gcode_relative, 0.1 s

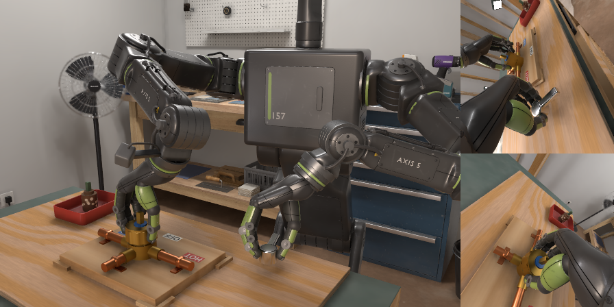R 518 -169 78, 1 0 -100, -26 -97 0, 49, tips 16 15 124, 22 78 125, 4 79 125, -12 72 122, -28 88 110. L 454 52 51, 33 3 -94, -10 100 0, 25, tips 16 -28 124, 20 -69 125, 4 -67 126, -12 -63 122, -28 -65 109. Base. Camera 1094 258 405, -89 -39 -26, -40 92 -1

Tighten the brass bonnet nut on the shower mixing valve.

T1 G91 G1 X0.7 Y-0.4 Z-0.1 A-0.1 B0.0 C-4.8 S33.7
T2 G91 G1 X0.0 Y0.0 Z0.0 A0.0 B0.0 C0.0 S9.7
